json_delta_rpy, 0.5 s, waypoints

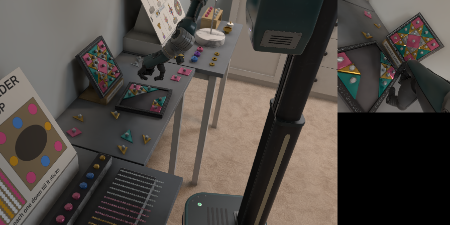R 405 -225 856, 7 -10 -99, 99 16 5, 14, tips 17 27 106, 18 67 108, 6 44 73, -10 40 65, -21 39 59. Base. Camera 333 1042 1640, -1 -80 -60, -100 -5 8

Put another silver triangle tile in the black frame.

{"arm": {"position": {"x": 51.0, "y": -196.5, "z": -1.0}, "rotation": {"roll": -12.2, "pitch": -1.8, "yaw": -5.1}, "thumb": {"thumb_x": -0.3, "thumb_y": -0.1, "thumb_z": 0.8}, "index": {"index_x": 0.0, "index_y": 0.1, "index_z": 0.0}, "middle": {"middle_x": 0.0, "middle_y": 0.0, "middle_z": 0.4}, "ring": {"ring_x": 0.0, "ring_y": 0.0, "ring_z": 1.1}, "little": {"little_x": 0.1, "little_y": 0.0, "little_z": 0.7}}}
